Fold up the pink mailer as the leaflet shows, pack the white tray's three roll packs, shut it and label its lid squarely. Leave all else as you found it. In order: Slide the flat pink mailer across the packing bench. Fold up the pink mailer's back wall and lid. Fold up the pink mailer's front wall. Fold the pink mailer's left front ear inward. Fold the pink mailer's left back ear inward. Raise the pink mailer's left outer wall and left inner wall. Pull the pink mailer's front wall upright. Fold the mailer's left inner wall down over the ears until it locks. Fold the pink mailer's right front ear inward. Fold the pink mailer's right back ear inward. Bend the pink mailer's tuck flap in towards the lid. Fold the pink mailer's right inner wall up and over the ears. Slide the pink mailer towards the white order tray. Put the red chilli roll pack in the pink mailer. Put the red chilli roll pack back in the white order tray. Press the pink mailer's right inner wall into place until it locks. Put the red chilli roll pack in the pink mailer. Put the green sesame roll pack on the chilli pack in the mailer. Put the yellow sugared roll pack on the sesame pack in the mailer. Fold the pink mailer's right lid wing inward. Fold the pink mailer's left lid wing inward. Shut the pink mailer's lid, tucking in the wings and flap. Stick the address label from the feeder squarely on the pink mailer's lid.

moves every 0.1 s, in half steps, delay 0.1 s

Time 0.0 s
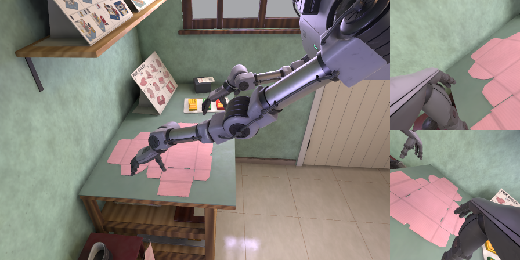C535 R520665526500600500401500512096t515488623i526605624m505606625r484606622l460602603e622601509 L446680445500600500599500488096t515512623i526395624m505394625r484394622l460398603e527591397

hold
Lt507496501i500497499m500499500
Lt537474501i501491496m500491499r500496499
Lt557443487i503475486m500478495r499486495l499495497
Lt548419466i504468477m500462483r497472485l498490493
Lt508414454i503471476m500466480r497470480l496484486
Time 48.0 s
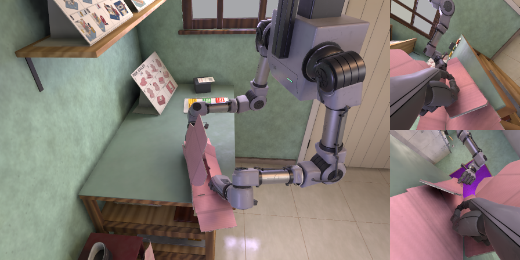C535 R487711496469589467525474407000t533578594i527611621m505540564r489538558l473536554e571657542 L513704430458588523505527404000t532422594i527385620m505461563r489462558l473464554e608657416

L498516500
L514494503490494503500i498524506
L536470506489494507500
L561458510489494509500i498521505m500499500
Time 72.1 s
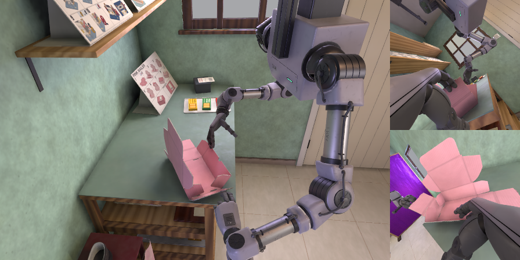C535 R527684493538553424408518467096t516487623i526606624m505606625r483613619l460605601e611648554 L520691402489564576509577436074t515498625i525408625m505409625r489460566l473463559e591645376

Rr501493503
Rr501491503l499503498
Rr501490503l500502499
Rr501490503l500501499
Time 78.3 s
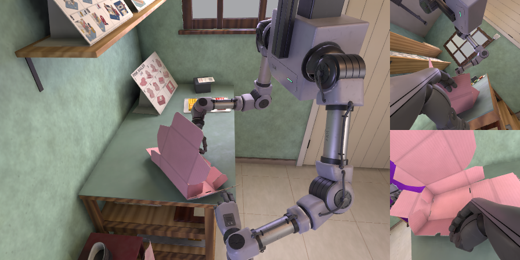C535 R502695488553553434416519448000t514540622i521553625m505554624r485591622l471552609e577658543 L521691402490564576509577436075t515498625i525408625m505408625r489460566l473463559e591645376

R496450500498496500500t500484501i501516500m500513500r501486500l496519501 L508500447
R490450503500494500500t500488501i501514500m500512500l497515500 L507500450
R479458508500490498500t500494501r501493500 L503500472
R467464513500484500500i500503500m500504500l499504499 L501500490
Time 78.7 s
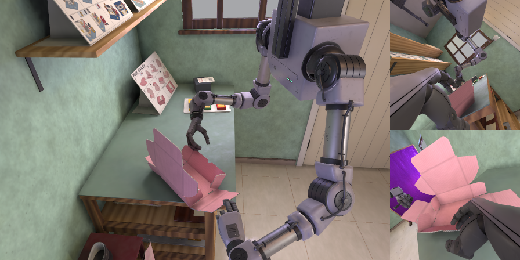C535 R501685489555553435418518446035t514521624i523572626m505570625r487576622l467571610e576657545 L522691391489564576509577436075t515498625i525408625m505408625r489460566l473463559e588642372

R458472516500480500500t501500500
R454478515500478500500t501501500
R454482515500478500500
R456482516500480500500
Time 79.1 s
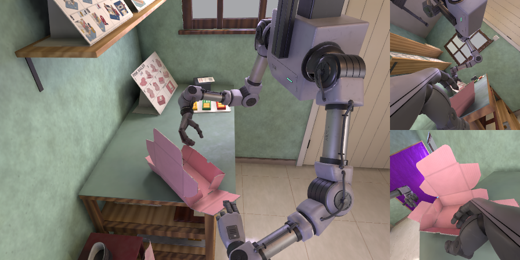C535 R493679492564553444427519435037t515521624i523573626m505572625r487573622l466574609e563656547 L522691391489564576509577436075t515498625i525408625m505408625r489460566l473463559e588642372

R475488511500488500500
R491496505
hold
hold
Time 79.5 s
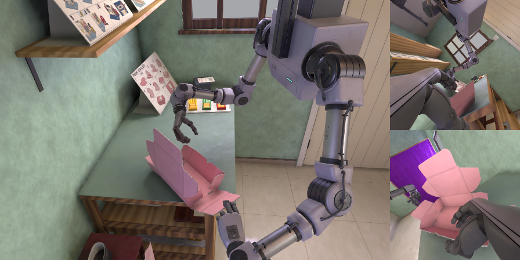C535 R489677494568553448432519429037t515521624i523573626m505572625r487573622l466574609e553654547 L522691391490564576509577436075t515498625i525408625m505408625r489460566l473463559e588642372

hold
L500500500
L498500500
hold
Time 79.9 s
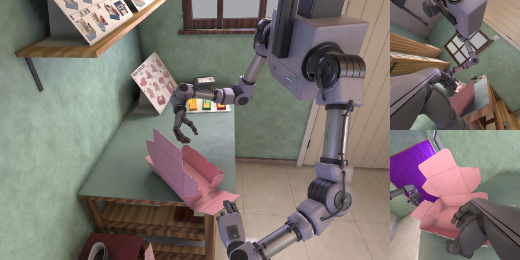C535 R489677494567553448432519430037t515521624i523573626m505572625r487573622l466574609e553654547 L522691391490564576509577436075t515498625i525408625m505408625r489460566l473463559e588642372

hold
hold
R500500500498498502500i500499500r500499500l500499500 L502500496
R506506503491498513500t500504500i500496500m500497500r500496500l501496500 L508504483494498499500
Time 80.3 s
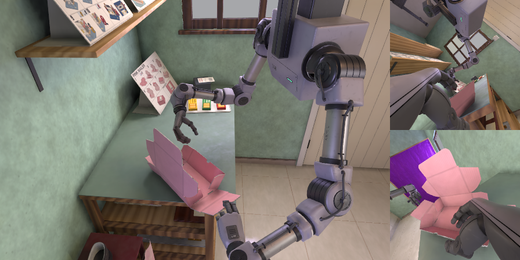C535 R489677494567553448432518429037t515521624i523573626m505572625r487573622l466574609e553654547 L522691391490564576509577436075t515498625i525408625m505408625r489460566l473463559e587642372

R513512507481498524500t500503500i500498500m500499500r500495500l501495500 L515510467490496499500
R521516512477496530500t501512498i500494499m500497500 L522512458488496497500
R519518512477496532500t500501500i500498500 L522514458488496497500
R515518510476498534500t500504499i500496499 L519512456486496499500
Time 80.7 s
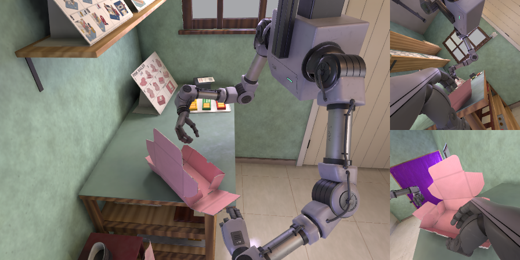C535 R491680496560557443432498427025t516529624i522568625m505570625r487568622l467569609e557654552 L525693384489569571511572432075t515498625i525408625m505408625r489460566l473463559e589640369

R515520508476498534500t501511497i499492498m500496499 L518512460486496499500
R516528500477498532500t500498500i500501500m500499500 L515508473
R511538489479498528500
R501548474484498518500t499492502
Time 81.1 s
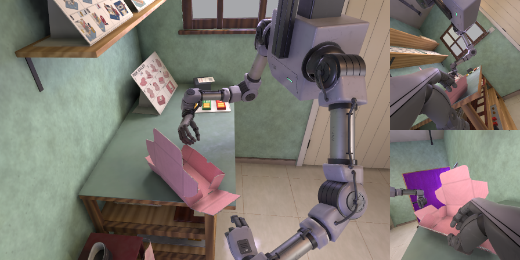C535 R494685496547559435437471428020t516531623i522565624m505567625r487568622l467569609e563653558 L528695377488574566514567427075t515498625i525408625m505408625r489460566l473463559e592637366

R494552461493498509500t499498501i500500501m500499500r500498500l500499500 L498498500
R492542461i500499500m500500501r500497500l501497500
R493532471t501510498i500495499m500497500
R494524481t500502500i500498500
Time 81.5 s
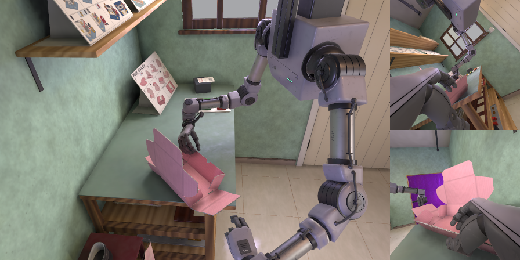C535 R493694489544558432440463429026t515527624i522567625m505567625r488566622l468568609e562655550 L528695377488574566513567427075t515498625i525408625m505408625r489460566l473463559e592637366

R494522483t500505499i500497499m500498499
R495512487t501512497i499493499m500496499
Rt500499500i500500501m500500501
R500500500t500494502i500503501m500501501
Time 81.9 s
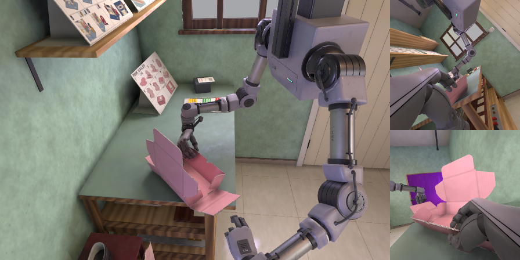C535 R492698486544559432440463429009t516538622i522560624m505563624r488565622l468566609e559656545 L528695377488574566513567427075t515498625i525408625m505408625r489460566l473463559e592637366

Rt499493503i500501501m500500501r500498500l500499500
Rt500501501i500495500m500495500r500495500l501496500
Rt500505500m500494500r500495500
Rt500506500i499494500m500494500r500494500l501496500
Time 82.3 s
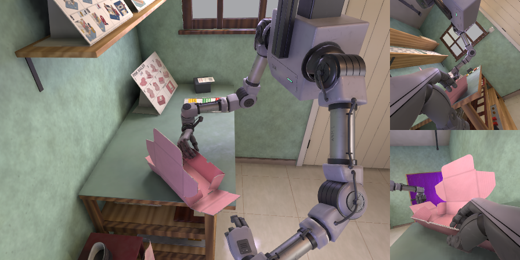C535 R492698486544559432440463429014t515532625i522560626m505561626r488562622l469563609e559656545 L528695377488574566513567427075t515498625i525408625m505408625r489460566l473463559e592637366

Rt500505500i499494500m500494500r500494500l501496500
Rt500505500i499494500m500499500r501494500l501496500
Rt500505499i499494499m500500499r501494500l501496500
Rt500502499i500498499m500498499r500498499l501495500
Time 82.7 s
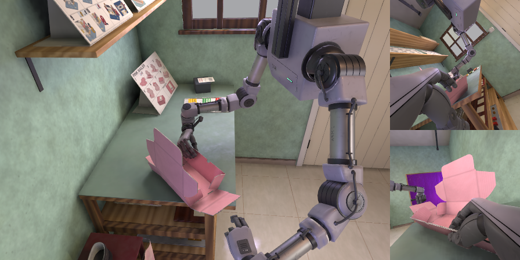C535 R492698486544559432440463429003t515538625i521554626m505557626r488556622l470558609e559656545 L528695377488574566513567427075t515498625i525408625m505408625r489460566l473463559e592637366

Rt501512495i499494497m500495498r500496498l501493500
Rt502522491i499489495m500492497r500495498l501493500
Rt503528487i499485493m500492496
R502502500500500500500m500493497r500495498l500498499
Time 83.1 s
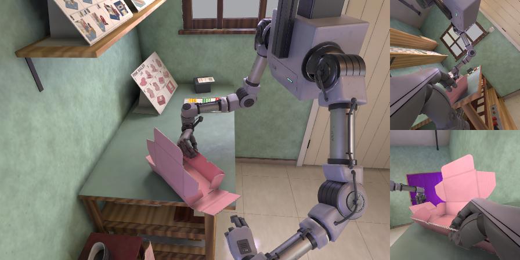C535 R492698486544559432440463429000t515539624i521553625m505555625r489555622l471552609e559656545 L528695377488574566513567427075t515498625i525408625m505408625r489460566l473463559e592637366

R502502502t504526488m500493497l500497499
Rl500498499
Rl500499500
R500502500502500496500l499499500
R494498495511500487500
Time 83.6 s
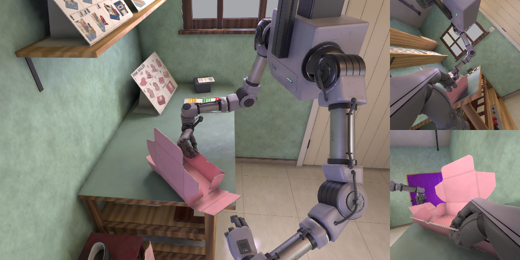C535 R491698486544559432440462429000t515540624i521553625m505554625r489554622l471551609e559656545 L528695377488574566513567427075t515498625i525408625m505408625r489460566l473463559e592637366

R487494491521500476500
R481492486525500468500
R481494486526500466500i499486494l499498499
R480494484526500466500
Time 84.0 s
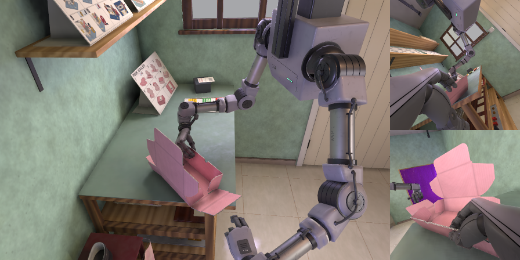C535 R489696484554559440435483426000t515540624i521553625m505554625r489554622l471551609e557656541 L528695377488574566513567427075t515498625i525408625m505408625r489460566l473463559e592637366

R479496486526500466500
R480498484525500468500l499500500
R483500486523500470500l499500500
R503500492516504482500l499500500
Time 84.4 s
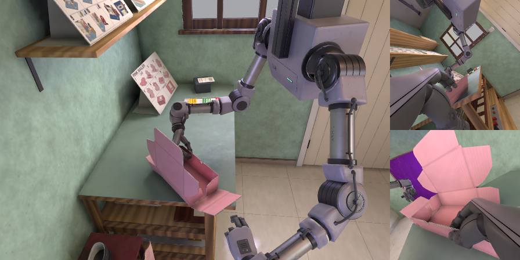C535 R485695481567554449434511425000t515540624i521553625m505554625r489553622l471551609e548654533 L528695377488574566513567427075t515498625i525408625m505408625r489460566l473463559e592637366

R524500501507510493500
R550502507502516498500
R561500510500522500500
R569500509500526500500
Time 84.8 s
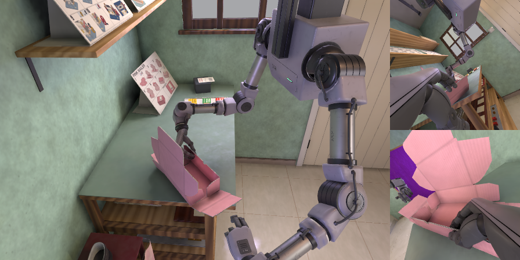C535 R491695481566553446429519432000t515540624i521553625m505554625r489554622l471551609e554655532 L528695377488574566513567427075t515498625i525408625m505408625r489460566l473463559e592637366

R574500508500528500500
R576500506500528498500
R574500506498528498500
R570500503498526500500
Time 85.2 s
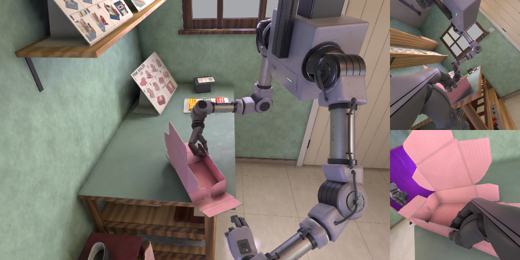C535 R505695482554553434417519447000t515540624i521553625m505554625r489554622l471551609e577658536 L528695377488574566513567427075t515498625i525408625m505408625r489460566l473463559e592637366

R564500503500524500500
R552500501500520500500
R538502500500514498500
R520500500
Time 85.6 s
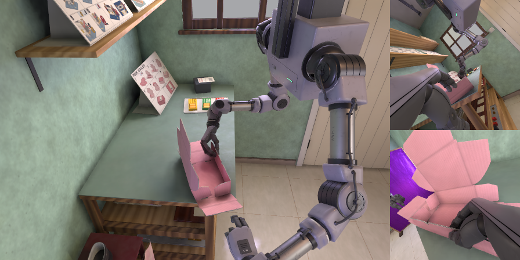C535 R516695482543553427410518460000t515540624i521553625m505554625r489554622l471551609e598656536 L528695377488574566513567427075t515498625i525408625m505408625r489460566l473463559e592637366

R506500501500502498500
R500500500
R500502500500500500500
R500500500
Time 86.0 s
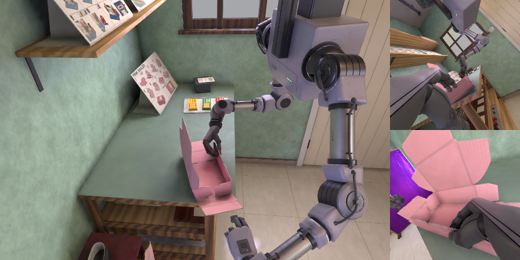C535 R519695482541553426409519463000t515540624i521553625m505554625r489554622l471551609e601655536 L528695377488574566513567427075t515498625i525408625m505408625r489460566l473463559e592637366

hold
L500502504
L501514526502498500500
L501524550506498501500
Rt505525488l500498499 L499520566510498501500
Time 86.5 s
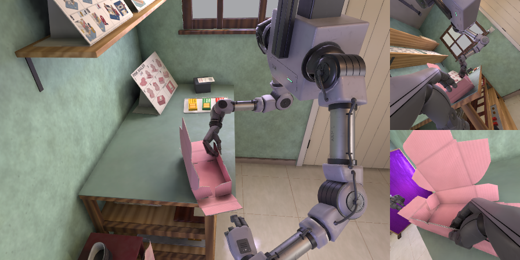C535 R519695482541553426409518463000t515540624i521553625m505554625r489554622l471551609e602654536 L528696379488574566514567427075t515498625i525408625m505408625r489460566l473463559e592638367

L493504566512498503500
L492480557514498503500
Rl499500500 L490462555514500503500
L488452559512500501500
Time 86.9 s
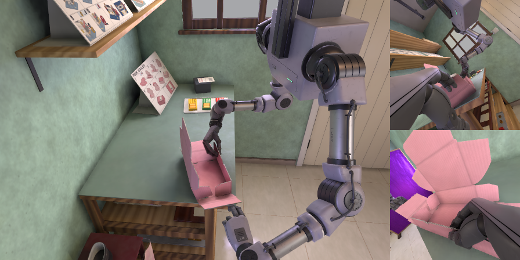C535 R519695483541553426409518463000t516540624i521553625m505554625r489553622l471550608e601655536 L527696392486568572513573433075t515498625i525408625m505408625r489460566l473463559e596642372

L487450567510500501500
L486456573
L486460579
L484468579
